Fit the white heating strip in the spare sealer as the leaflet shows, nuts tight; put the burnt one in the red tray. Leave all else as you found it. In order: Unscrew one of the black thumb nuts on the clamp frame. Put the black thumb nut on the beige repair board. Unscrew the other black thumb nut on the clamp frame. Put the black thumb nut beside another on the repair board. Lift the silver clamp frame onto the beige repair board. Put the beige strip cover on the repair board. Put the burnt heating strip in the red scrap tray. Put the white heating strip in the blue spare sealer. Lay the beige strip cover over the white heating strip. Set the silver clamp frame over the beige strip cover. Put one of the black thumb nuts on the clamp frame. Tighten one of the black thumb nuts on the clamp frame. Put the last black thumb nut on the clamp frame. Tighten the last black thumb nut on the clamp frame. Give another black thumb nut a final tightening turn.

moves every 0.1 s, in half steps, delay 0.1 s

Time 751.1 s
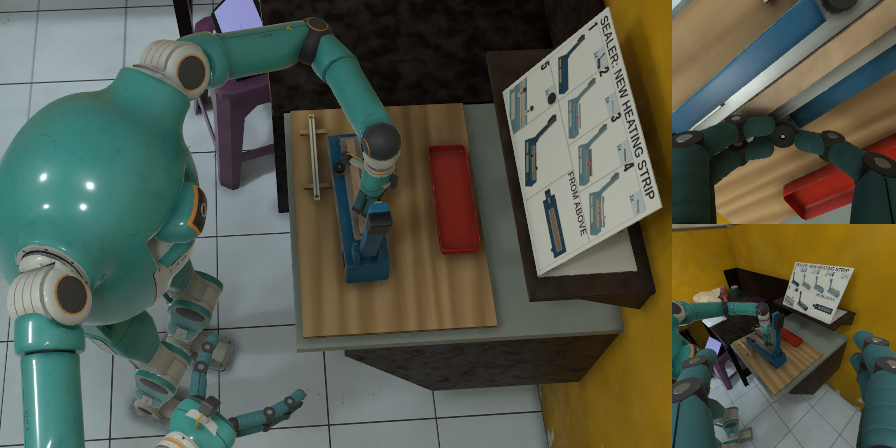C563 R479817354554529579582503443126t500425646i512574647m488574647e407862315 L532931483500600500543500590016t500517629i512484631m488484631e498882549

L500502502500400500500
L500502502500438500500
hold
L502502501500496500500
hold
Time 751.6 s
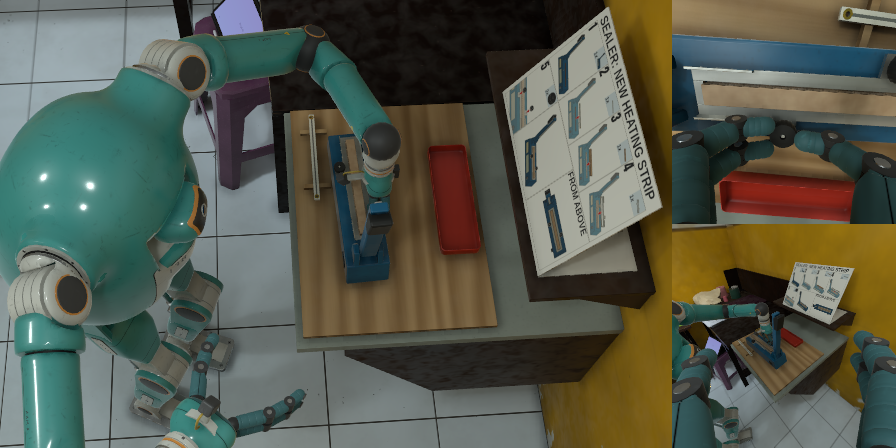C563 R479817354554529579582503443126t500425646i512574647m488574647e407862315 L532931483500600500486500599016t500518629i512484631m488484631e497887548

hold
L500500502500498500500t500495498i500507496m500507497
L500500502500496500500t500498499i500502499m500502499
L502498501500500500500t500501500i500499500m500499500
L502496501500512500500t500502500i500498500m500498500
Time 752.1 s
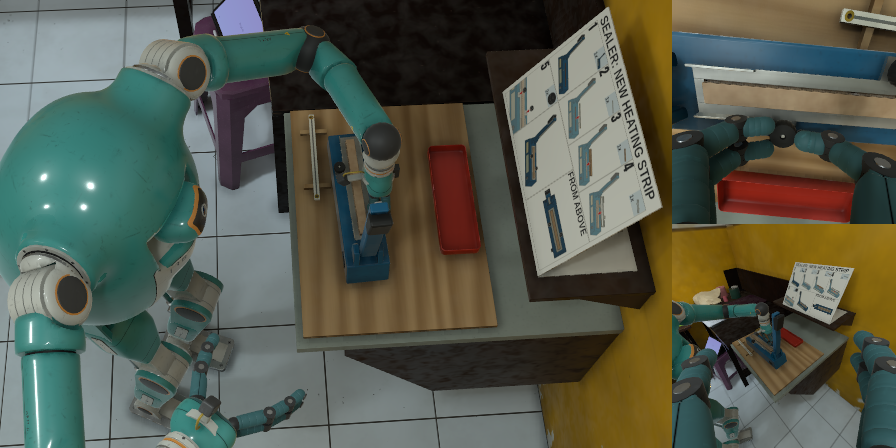C563 R479817354554529579582503443126t500425646i512574647m488574647e407862315 L532930483500600500484500599016t500518629i512484631m488484631e497887548

L502496501500550500500t500504500i500496500m500496500
L500498500500588500500
L500498498500606500500
L501498498500610500500i500498500m500498500
L502500500500610500500
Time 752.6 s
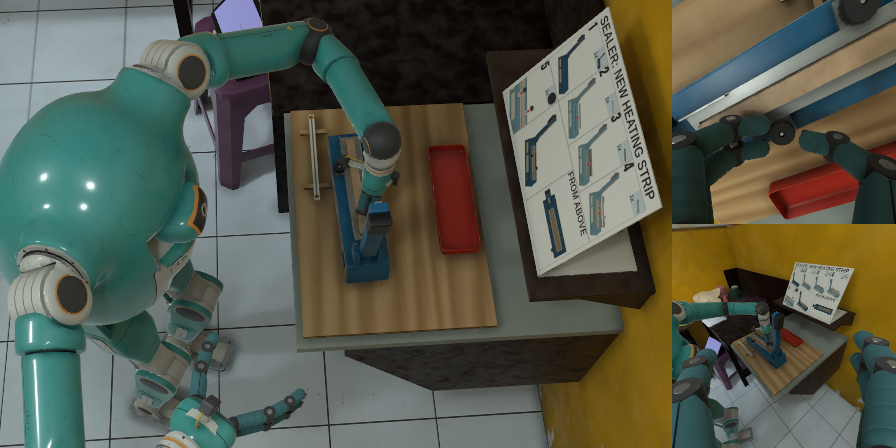C563 R479817355554529579582503443126t500425646i512574647m488574647e407862315 L533930483500600500548500588024t500521629i512480631m488480631e498883549

L502500500500610500500
L500502498500610500500i500500499m500500499
L500500498500610500500
L500500500500610500500
L500500498500610500500
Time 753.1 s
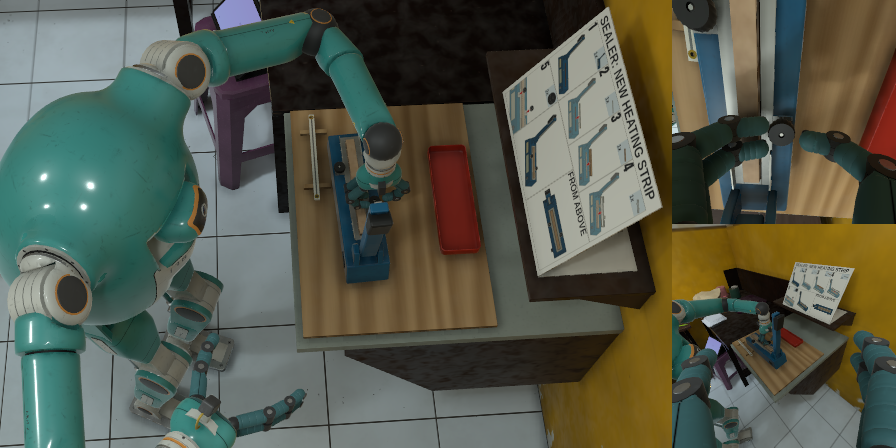C563 R479817355554529579582503443126t500425646i512574647m488574647e407862315 L533930483500600500600500503025t500522629i512479631m488479630e500877550

L500500498500610500500
L500500498500610500500
L498500500500610500500
L498500500500610500500
L500500500500610500500
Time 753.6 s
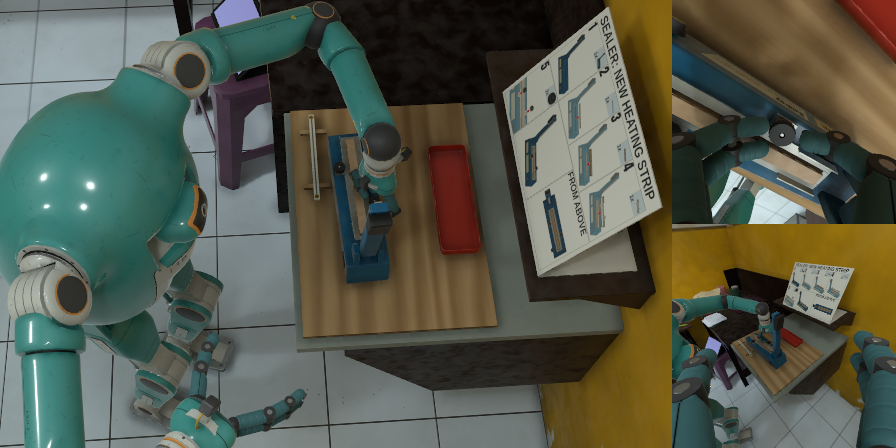C563 R479817355554529579582503443126t500425646i512574647m488574647e407862315 L533930483500600500553500415025t500522629i512480630m488480630e501872551

L500500498500610500500
L498502500500610500500
L498500500500608500500
L498500500500610500500
L498500500500610500500
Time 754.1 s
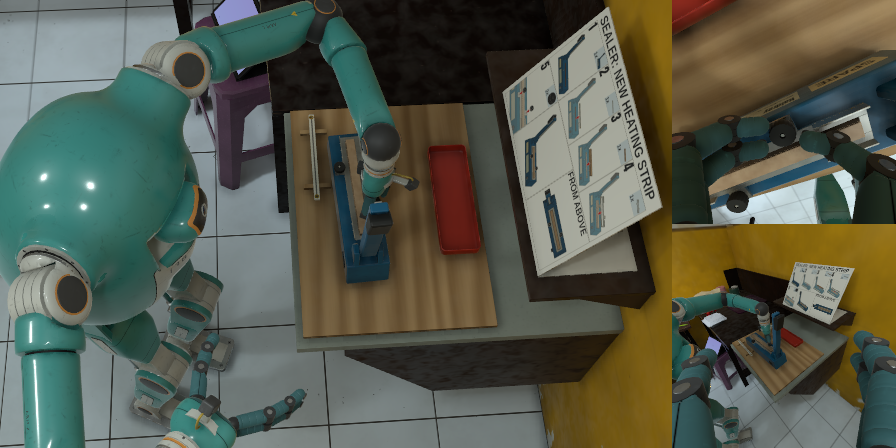C563 R479817355554529579582503443126t500425646i512574647m488574647e407862315 L532930483501600500454500411025t500522629i512480630m488480630e502868552

L500500502500610502500
L500500502500610500500
L500500502500610500500
L498500500500610500500
L498500500500608500500
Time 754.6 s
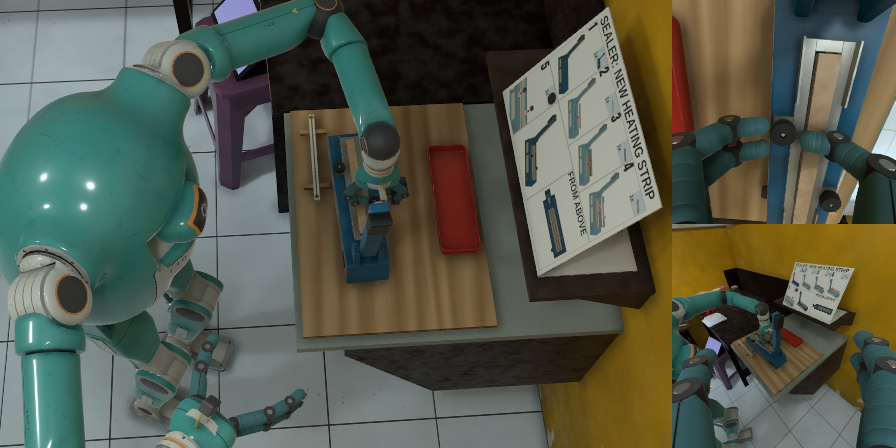C563 R479817355554529579582503443126t500425646i512574647m488574647e407862315 L532930483500600500400500495025t500522629i512480630m488480630e503865552

L500500502500610500500
L502502501500610500500
L500502502500602500500
L500500500500564500500
L500500500500522500500
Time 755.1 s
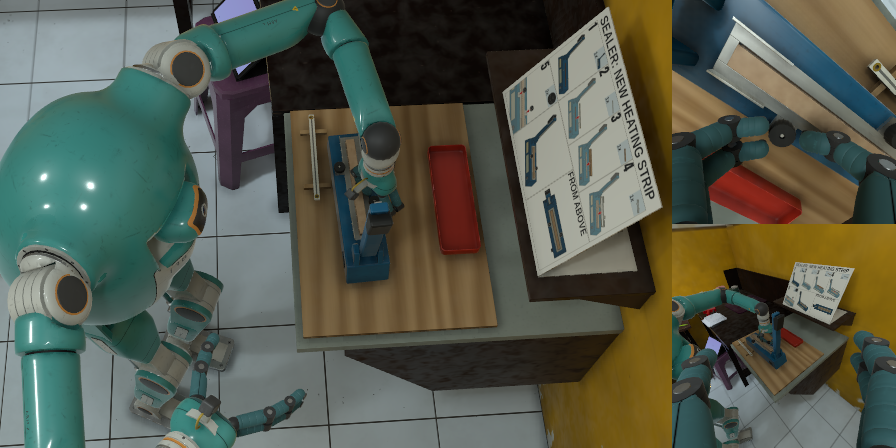C563 R479817355554529579582503443126t500425646i512574647m488574647e407862315 L532930484500600500439500580025t500522629i512480630m488480630e503863552

hold
hold
L500502500500502500500t500495500i500505500m500505500
L500502500500506502500
L500502500i500505500
L500500500500494500500t500497500i500505500m500505500
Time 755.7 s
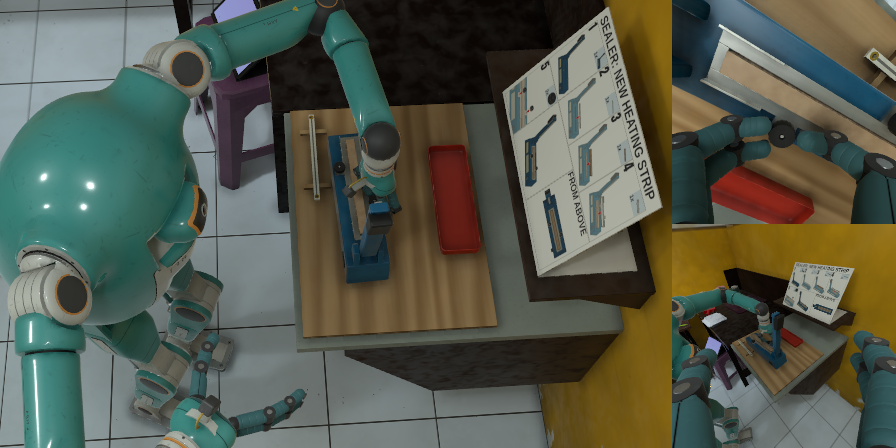C563 R479817355554529579582503443126t500425646i512574647m488574647e407862315 L532930483500600500445500583019t500519629i512482630m488482630e503863552

L500500500500454500500t500501500i500501500m500501500
L500502500500412500500t500498498i500503498m500503498
L500502500502394500500t500494496i500505497m500505497
L498502500502390500500t500493496i500506497m500506497
L500500498500390500500t500492497i500507497m500507497
